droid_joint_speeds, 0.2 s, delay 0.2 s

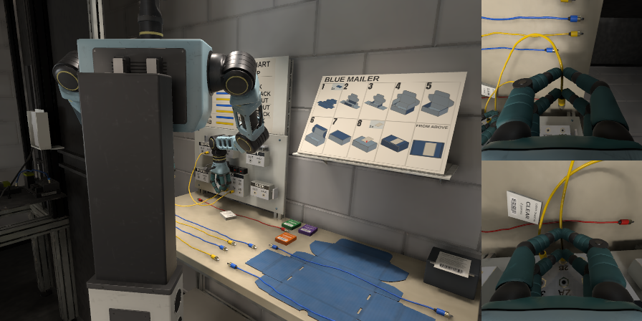R joints 41 11 -53 61 33 -80 -15, 529 -112 104, 8 -4 -100, 62 79 1, 0, tips 19 -5 130, 19 5 130, -19 6 130, -19 -4 130. L joints 33 12 -34 74 27 -97 -96, 514 148 156, 0 1 -100, 57 82 0, 1, tips 19 9 131, 19 -8 130, -19 -8 130, -19 8 130. Torso joints 934. Base. Camera -774 -324 520, 97 9 -21, 10 -99 2

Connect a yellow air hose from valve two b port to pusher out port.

[-0.07, 0.10, 0.00, 0.41, -0.02, -0.24, 0.17, 0.87, 0.000, -0.023, 0.005, 0.000, 0.038, 0.006, 0.000, 0.038, 0.007, 0.000, -0.030, 0.007, -0.32, 0.20, 0.04, 0.56, -0.02, -0.10, 0.18, 1.00, 0.000, 0.000, 0.000, 0.000, 0.000, 0.000, 0.000, 0.000, 0.000, 0.000, 0.000, 0.000, 0.000, 0.001, 0.000, 0.00]
